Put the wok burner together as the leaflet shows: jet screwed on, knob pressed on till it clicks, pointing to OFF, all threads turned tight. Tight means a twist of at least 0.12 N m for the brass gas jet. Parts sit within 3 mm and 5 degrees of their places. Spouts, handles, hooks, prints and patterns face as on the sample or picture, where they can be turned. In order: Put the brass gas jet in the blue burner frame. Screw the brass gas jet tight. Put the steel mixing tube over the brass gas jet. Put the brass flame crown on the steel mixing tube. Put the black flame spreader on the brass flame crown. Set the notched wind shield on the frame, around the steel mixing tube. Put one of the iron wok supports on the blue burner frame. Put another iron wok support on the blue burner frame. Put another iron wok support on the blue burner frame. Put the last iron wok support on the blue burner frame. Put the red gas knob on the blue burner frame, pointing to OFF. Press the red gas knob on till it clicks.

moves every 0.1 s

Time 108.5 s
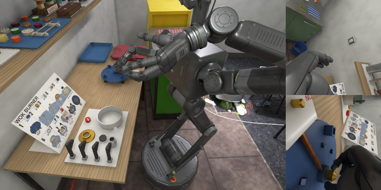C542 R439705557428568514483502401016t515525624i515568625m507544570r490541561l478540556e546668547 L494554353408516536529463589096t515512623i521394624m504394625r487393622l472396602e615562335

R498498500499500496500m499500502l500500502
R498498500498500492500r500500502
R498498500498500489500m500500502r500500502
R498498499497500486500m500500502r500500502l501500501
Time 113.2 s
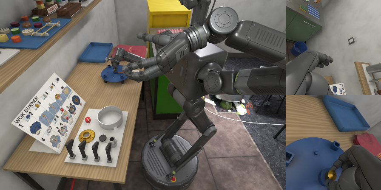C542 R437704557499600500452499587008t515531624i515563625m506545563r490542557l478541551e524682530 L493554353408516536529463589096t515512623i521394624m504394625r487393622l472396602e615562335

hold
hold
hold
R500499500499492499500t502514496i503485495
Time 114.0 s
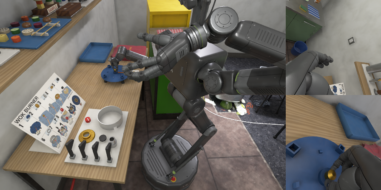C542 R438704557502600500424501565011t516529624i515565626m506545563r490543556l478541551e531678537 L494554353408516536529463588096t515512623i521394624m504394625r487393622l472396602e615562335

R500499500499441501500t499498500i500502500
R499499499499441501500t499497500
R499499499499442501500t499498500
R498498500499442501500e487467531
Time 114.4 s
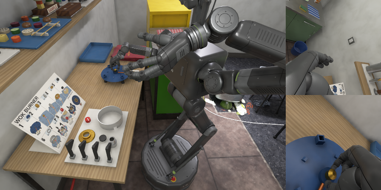C542 R438704557502600500400502491015t515527624i515568626m506545563r490543556l478541551e537664553 L494554353408516536529463589096t515512623i521394624m504394625r487393622l472396602e615562335

R499498500499442501500
R499498500499441501500
R499498499499442500500m500499503r500499502l500499502
R498498499499441500500m500499506r500499504l501497503
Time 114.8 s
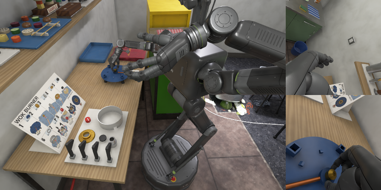C542 R438704557501600501429501430015t515527624i515568626m506545563r490543556l478541551e524654560 L494554353408516536529463589096t515512623i521394624m504394625r487393622l472396602e615562335

R498499499499445500500m500500505l501498505
R499498499499464501500m500501504r500497504
R500498499500484500500m500500502r500499505l500499503
R501499499500497500500m500500502r500499505l500500502
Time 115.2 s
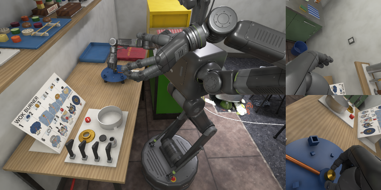C542 R437704557501600500483500401015t515526624i515568626m507545569r490540562l479539557e510647561 L493554353408516536529463589096t515512623i521394624m504394625r487393622l472396602e615562335

Rm500500502l500500502
Rm500500502
Rt500504501i500495500m500499504l500500502
hold
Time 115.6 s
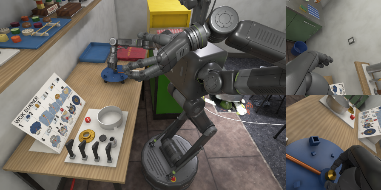C542 R438704557501600500483500401013t515527624i515567626m507544572r490540566l478539559e510647561 L494554353408516536529463589096t515512623i521394624m504394625r487393622l472396602e615562335

Rt500501500i500498499
Rt501503499i501495499m499500500l501500500
R500499499501512500500t500502500i500497500
R500499499501534500500t500505499i500495499
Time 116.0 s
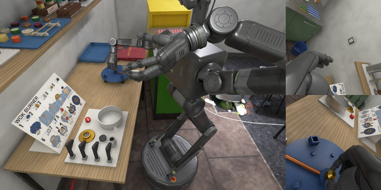C542 R437704557501600500479500402010t515529624i515564626m506544574r490540566l479539560e511648561 L493554353408516536529463589096t515512623i521394624m504394625r487393622l472396602e615562335

R500499499501553500500t501510497i501490497m500500497r500501498l500501498
R500499500500561500500t502512496i502489496r500500497l501500497
R500499499500561500500t502509498i501491497m501500497r500500497l501500497
R500499499501559500500t502509498i502489497m500500497r500500497l501500497
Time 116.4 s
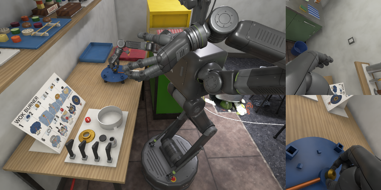C542 R438704557502600500417501444008t514531624i516565625m506544571r490540563l479539557e530656559 L494554353408516536529463589096t515512623i521394624m504394625r487393622l472396602e615562335

R499498499501557500500t502512497i502485496m500500497r500500497e529520483
R499499499501556500500m500500497r500500497l500500498
R499499498501556500500i502484495m500500497r500500497l500500498
R499499499501559500500t501511497i501487496m500500497l500500498e491537464
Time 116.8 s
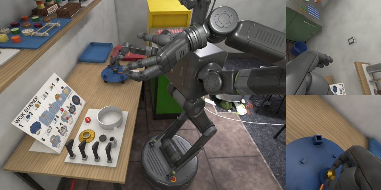C542 R438704557501600500400501507008t515532624i516564626m506544568r490540560l479539554e538665551 L494554353408516536529463589096t515512623i521394624m504394625r487393622l472396602e615562335

R499499499501561500500t501508498i501489497m500500497r500501498l500501498
R499499499501562500500t501507498i501491497m500500497
R499498500501557499500t501506498i501492498m500501498l500501499
R499498500501537499500t501506498i501493498r499501499l500501499
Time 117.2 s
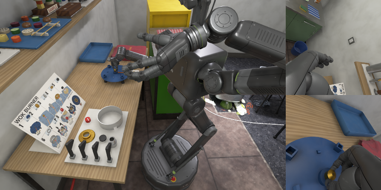C542 R438704557500600499443501582009t515531624i516564625m506544564r490541558l479540552e527679535 L493554353408516536529463589096t515512623i521394624m504394625r487393622l472396602e615562335

R500498500501516499500t501508498i501491498
Rt501511497i501488497r500502499
R500498499t502514496i502487496
Rt501512497i501488496
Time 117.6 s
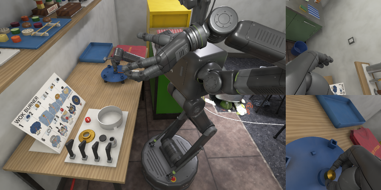C542 R438704557501600500456501590009t515531624i516564626m506545563r490542557l478541551e524680533 L494554353408516536529463589096t515512623i521394624m504394625r487393622l472396602e615562335

R500498499500495500500t501506499i501494499
R499499499500487500500t500499500i500501500r500499500
R500499500500473500500t500499500e522488520
R500499500500457500500t499498500i500502500
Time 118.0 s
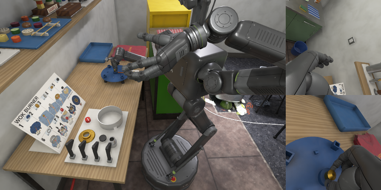C542 R437704557501600500441501581011t516529624i516565626m506545563r490542557l478541551e528678536 L494554353408516536529463589096t515512623i521394624m504394625r487393622l472396602e615562335

R500499500500446500500t499498500i500502500
R499499499499442500500t500497500i500502500
R499500499499441500500t500498500i500502500
R499499499499442500500e505461535
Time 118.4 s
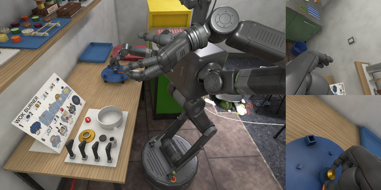C542 R438704557502600500402502519015t515526625i516568626m506545563r490542557l478541551e538665551 L494554353408516537529463589096t515512623i521394624m504394625r487393622l472396602e615562335

R499499500499444501500m500499504r500499504l500500502
R499499500498445501500i500499500m500499507l500499503
R499499500498445500500m500499507l501497504e470480515
R499498499499443500500m500498504r500499505l501499505
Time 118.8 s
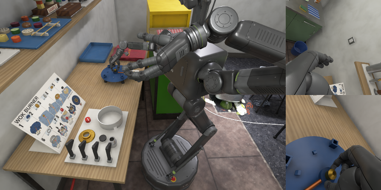C542 R438705557502600500416502446015t515526624i516568626m506544570r491541560l478540554e531654561 L494554353408516536529463589096t515512623i521394624m504394625r487393622l472396602e615562335

R498498498499442501500m500499503
R499499498499441501500m500500502r499500504l500500503
R499499499499452500500
R500498500500472500500m500501502l500500501
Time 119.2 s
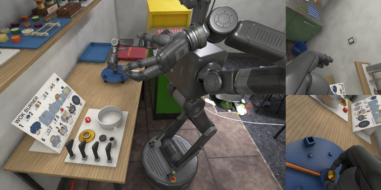C542 R437704557501600500475500403014t515526624i516568626m506543572r490540565l479539559e512647562 L493554353408516536529463589096t515512623i521394624m504394625r487393622l472396602e615562335

Rr500500501l500500501
hold
R500499499
R499499499500503500500t500503500i500496500
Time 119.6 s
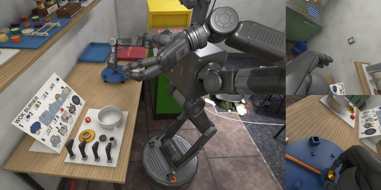C542 R438704557501600500483500401014t515526624i516568626m507543574r490540566l478539560e510646562 L494554353408516536529463589096t515512623i521394624m504394625r487393622l472396602e615562335

R498500498500521500500i500496499
R499500498501543500500t500507499i500492498m500500499r500500499l501500499
R501500499501558500500t501512497i501487496m500500497r500500497l501500497
R501498500501561500500t502515496i502486496
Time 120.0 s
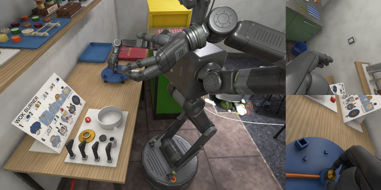C542 R437705557501600500440501420009t514530624i515564625m507543573r490540565l479539558e523651562 L493554353408516536529463589096t515512623i521394624m504394625r487393622l472396602e615562335

R500498500500560500500m500500497r500500497l501500497e545522487
R500498499501558500500m500500497r500500497l501500497e535526481
R499498499501557500500t502511496i502485495m500500497
R499498499501557500500t502511497m500500497r500500497l500500498e513531473
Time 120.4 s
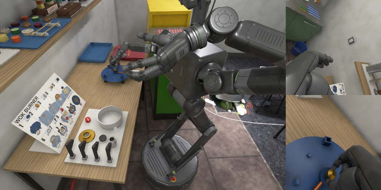C542 R438705557502600500401502486007t515532624i516564625m507544569r490540561l479539555e537660556 L494554353408516536529463589096t515512623i521394624m504394625r487393622l472396602e615562335

R499498499501558500500m500500497r500501497l500500498
R500498499502560500500
R500498499502561500500m500500497r500501498l500501498
R499498499502562500500
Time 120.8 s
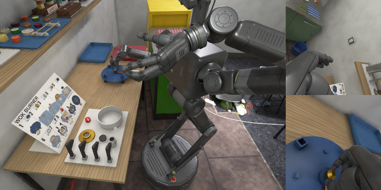C542 R438705557501600499421501561008t516531624i516564625m507544566r490541558l479539553e533674542 L494554353408516536529463589096t515512623i521394624m504394625r487393622l472396602e615562335

R499498499501550500500
R499497499501527500500t501512496m500501498r500501499l500501499
hold
hold
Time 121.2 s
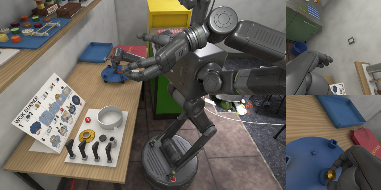C542 R438705557500600500456500590008t515531624i516564625m507544563r490541557l478541551e524680534 L493554353408516536529463589096t515512623i521394624m504394625r487393622l472396602e615562335

Ri502486496r499501499l500501500
hold
R500498499500496499500t501506498i501493498
R499498499500489499500t500501500i500501500r501499500l500499500
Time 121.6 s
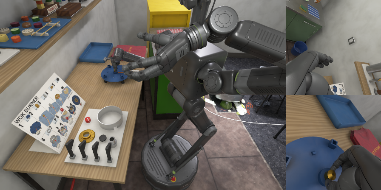C542 R438705557501600500454500589009t515530624i516563625m507545563r490542556l478542551e524679534 L494554353408516536529463589096t515512623i521394624m504394625r487393622l472396602e615562335

R499498499500475500500t500499500
R499499499500459500500t499499500i500502500
R500499500499447500500t500498500i500502500
R500500500499442500500
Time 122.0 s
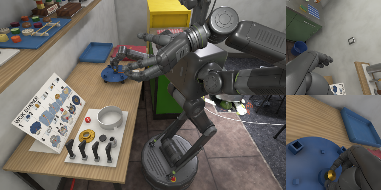C542 R437704557502600500418501557012t515528624i516566625m507545563r491541556l478541551e533673543 L494554353408516536529463588096t515512623i521394624m504394625r487393622l472396602e615562335

R500500500499442500500t500499500
R499500499499443500500
R499499499498444501500t500499500m500499504r499500503l500500502
R499499499498444501500m500499506r500499504l501500503e483472522
